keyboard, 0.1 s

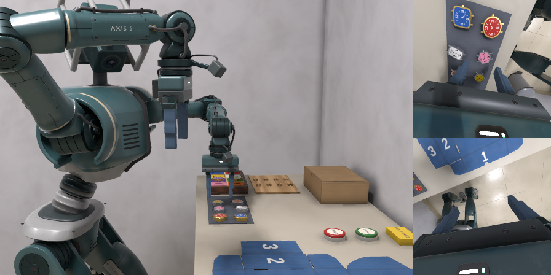R -58 133 823, 0 100 0, -12 0 -99, 110. L 40 386 1282, 0 100 0, -100 0 -1, 56. Base. Camera 1246, 0 16 99, 100 1 0

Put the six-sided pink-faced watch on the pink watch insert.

L> a1 f4 s3
